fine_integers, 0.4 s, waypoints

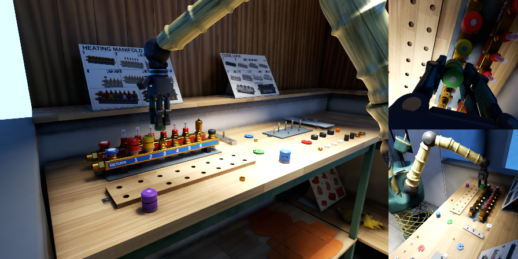R 723 -500 1054, 0 0 -100, 61 -79 -1, 37. Base. Camera 555 281 1218, 6 -97 -25, -100 -6 0
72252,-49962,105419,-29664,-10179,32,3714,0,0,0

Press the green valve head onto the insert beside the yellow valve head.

72107,-51720,101931,-29746,-10210,22,111,10,0,2
